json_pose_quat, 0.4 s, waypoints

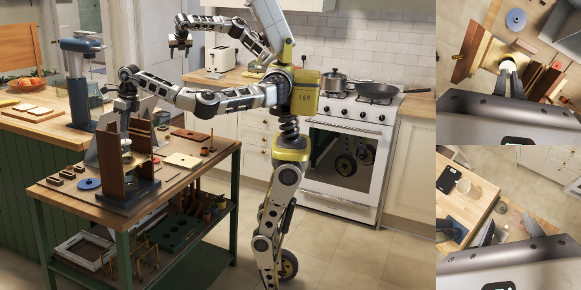R 558 -207 451, 25 -51 -82, -90 -44 0, 60. L 581 418 289, 17 -1 -98, -5 -100 0, 11. Base. Camera -42 1710 804, 19 -90 -38, -98 -21 1
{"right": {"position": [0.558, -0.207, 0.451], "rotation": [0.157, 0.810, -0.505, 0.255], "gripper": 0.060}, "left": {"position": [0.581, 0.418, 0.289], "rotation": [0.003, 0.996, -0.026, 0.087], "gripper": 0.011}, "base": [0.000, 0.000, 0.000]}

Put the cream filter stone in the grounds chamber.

{"left": {"position": [0.583, 0.417, 0.279], "rotation": [0.002, 0.996, -0.026, 0.088], "gripper": 0.000}}
